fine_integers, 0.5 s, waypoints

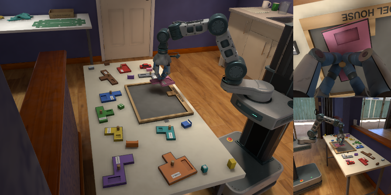R 502 -376 104, 0 1 -100, 90 43 0, 7, tips 0 -12 156, 13 0 157, 0 14 157, -13 0 157. Base. Camera 1124 623 729, -39 -74 -56, -89 45 3
50181,-37647,10396,-16754,-26510,-38,711,0,-1238,15623,1273,0,15661,0,1373,15714,-1350,0,15693,0,0,0

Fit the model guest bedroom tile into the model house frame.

49181,-43590,6201,-18178,-25652,4,0,0,717,14363,-1686,0,13574,0,-1709,13502,1716,0,13569,0,0,0
